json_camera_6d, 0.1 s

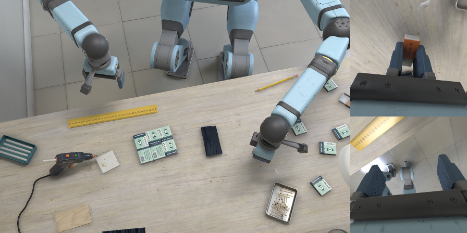R -226 -120 1251, 1 46 89, -99 -14 9, 94. L 274 116 1206, 1 46 89, -40 81 -42, 21. Camera 1938, -1 -46 -89
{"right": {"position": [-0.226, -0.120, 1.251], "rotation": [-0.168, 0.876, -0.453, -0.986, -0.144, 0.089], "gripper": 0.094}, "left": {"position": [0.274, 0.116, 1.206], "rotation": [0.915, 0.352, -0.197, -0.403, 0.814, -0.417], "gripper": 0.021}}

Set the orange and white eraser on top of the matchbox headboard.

{"right": {"position": [-0.226, -0.120, 1.252], "rotation": [-0.168, 0.876, -0.453, -0.986, -0.143, 0.089], "gripper": 0.094}, "left": {"position": [0.256, 0.109, 1.209], "rotation": [0.868, 0.436, -0.239, -0.497, 0.773, -0.394], "gripper": 0.015}}
